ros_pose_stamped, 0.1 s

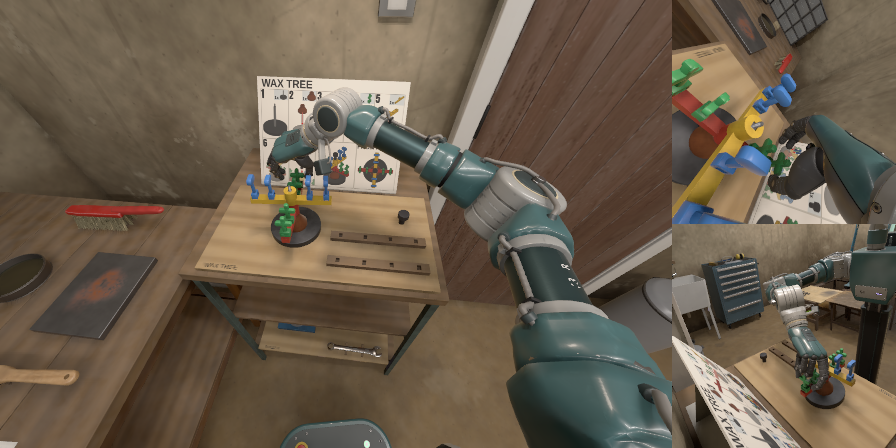R 648 57 987, 35 -1 -94, 15 99 5, 49, tips 15 15 124, 23 78 125, 6 79 125, -10 40 66, -22 39 60. Camera 133 -8 1375, 66 -5 -75, -8 -100 0
pose: {position: {x: 0.6484, y: 0.0571, z: 0.9870}, orientation: {x: 0.078, y: 0.981, z: 0.010, w: 0.175}}
gripper: {position: 0.0485}
thumb: {thumb_x: 0.0150, thumb_y: 0.0148, thumb_z: 0.1243}
index: {index_x: 0.0234, index_y: 0.0782, index_z: 0.1250}
middle: {middle_x: 0.0060, middle_y: 0.0786, middle_z: 0.1251}
ring: {ring_x: -0.0101, ring_y: 0.0400, ring_z: 0.0658}
little: {little_x: -0.0217, little_y: 0.0387, little_z: 0.0597}

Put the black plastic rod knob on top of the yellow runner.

pose: {position: {x: 0.6484, y: 0.0533, z: 0.9865}, orientation: {x: 0.078, y: 0.981, z: 0.010, w: 0.175}}
gripper: {position: 0.0482}
thumb: {thumb_x: 0.0150, thumb_y: 0.0150, thumb_z: 0.1243}
index: {index_x: 0.0233, index_y: 0.0782, index_z: 0.1250}
middle: {middle_x: 0.0060, middle_y: 0.0786, middle_z: 0.1250}
ring: {ring_x: -0.0102, ring_y: 0.0402, ring_z: 0.0654}
little: {little_x: -0.0214, little_y: 0.0387, little_z: 0.0597}
